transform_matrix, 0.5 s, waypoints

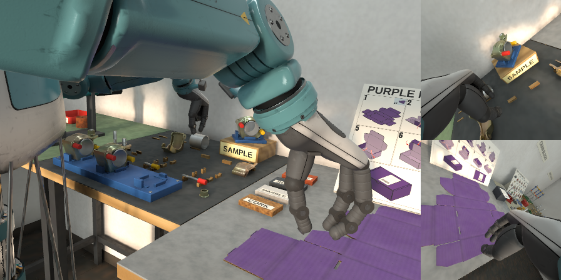R 520 -237 146, 0 1 -100, 100 0 0, 17, tips 15 31 124, 21 62 126, 4 63 125. L 415 448 94, 0 -1 -100, -55 -84 1, 14, tips 15 -26 124, 16 -66 125, 6 -44 74. Base. Camera 352 -596 335, 10 96 -25, 99 -8 6
right matrix: -0.003 1.000 -0.002 0.520 1.000 0.003 0.005 -0.237 0.005 -0.002 -1.000 0.146; gripper: 0.017; thumb: 0.015 0.031 0.124; index: 0.021 0.062 0.126; middle: 0.004 0.063 0.125
left matrix: 0.838 -0.546 -0.002 0.415 -0.546 -0.838 -0.006 0.448 0.001 0.007 -1.000 0.094; gripper: 0.014; thumb: 0.015 -0.026 0.124; index: 0.016 -0.066 0.125; middle: 0.006 -0.044 0.074
base: 0.000 0.000 0.000

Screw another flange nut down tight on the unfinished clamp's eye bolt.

right matrix: -0.001 1.000 -0.003 0.520 1.000 0.001 0.007 -0.237 0.007 -0.003 -1.000 0.146; index: 0.021 0.063 0.126; middle: 0.004 0.064 0.125
left matrix: 0.911 -0.413 0.000 0.433 -0.413 -0.911 -0.001 0.645 0.000 0.000 -1.000 0.063; index: 0.015 -0.067 0.126; middle: 0.006 -0.043 0.074
